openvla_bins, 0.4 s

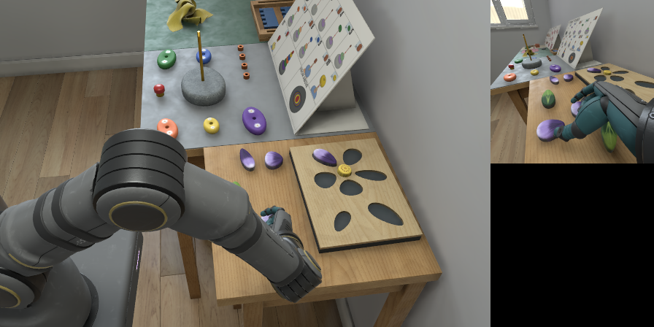R 19 119 876, -59 14 79, 59 -59 55, 36, tips 12 6 105, 12 73 106, 5 37 62. Base. Camera 778, 0 -68 -73

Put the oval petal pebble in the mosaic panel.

124 133 127 128 127 127 114 128 128 128 128 128 128 128 128 128 128 128 128
